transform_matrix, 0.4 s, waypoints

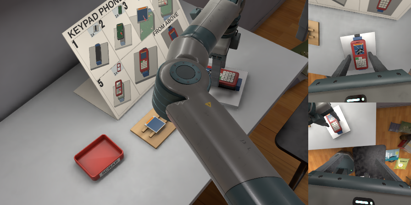R 521 -294 1040, 0 0 -100, 0 -100 0, 128. L 673 -100 857, 0 0 -100, 55 -84 0, 70. Camera 155 477 1673, 52 -34 -78, -59 -80 -5
right matrix: 1.000 0.000 -0.002 0.521 0.000 -1.000 0.001 -0.294 -0.002 -0.001 -1.000 1.040; gripper: 0.128
left matrix: 0.838 0.545 0.002 0.673 0.545 -0.838 0.002 -0.100 0.003 -0.001 -1.000 0.857; gripper: 0.070

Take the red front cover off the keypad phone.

right matrix: 1.000 0.000 -0.001 0.521 0.000 -1.000 0.001 -0.294 -0.001 -0.001 -1.000 1.040
left matrix: 0.838 0.545 0.002 0.672 0.545 -0.838 0.002 -0.100 0.003 -0.001 -1.000 0.857; gripper: 0.024
